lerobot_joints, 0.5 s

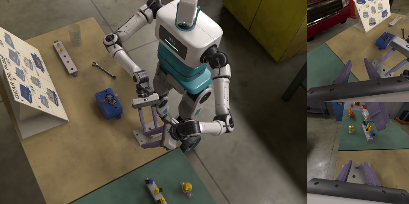R joints 77 2 -77 88 -120 56 21, 482 236 1039, 30 68 -67, 91 -41 0, 48. L joints 60 49 -18 85 -95 95 -28, 582 309 1154, 45 -54 -71, -77 -64 0, 50. Torso joints 402. Base. Camera 1066 788 2564, -39 -37 -85, -75 65 6
{"right_j1.pos": 76.6, "right_j2.pos": 1.6, "right_j3.pos": -77.5, "right_j4.pos": 88.1, "right_j5.pos": -119.6, "right_j6.pos": 56.0, "right_j7.pos": 21.0, "right_grip.pos": 38, "left_j1.pos": 60.4, "left_j2.pos": 49.1, "left_j3.pos": -17.6, "left_j4.pos": 84.8, "left_j5.pos": -94.9, "left_j6.pos": 95.3, "left_j7.pos": -28.2, "left_grip.pos": 39, "t1.pos": 402.2, "forward.pos": 0.0, "left.pos": 0.0, "turn_left.pos": 0.0}

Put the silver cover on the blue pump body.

{"right_j1.pos": 75.7, "right_j2.pos": 1.2, "right_j3.pos": -78.2, "right_j4.pos": 87.3, "right_j5.pos": -120.5, "right_j6.pos": 55.0, "right_j7.pos": 20.8, "right_grip.pos": 38, "left_j1.pos": 60.3, "left_j2.pos": 49.1, "left_j3.pos": -17.5, "left_j4.pos": 84.7, "left_j5.pos": -94.9, "left_j6.pos": 95.3, "left_j7.pos": -28.2, "left_grip.pos": 39, "t1.pos": 402.1, "forward.pos": 0.0, "left.pos": 0.0, "turn_left.pos": 0.0}
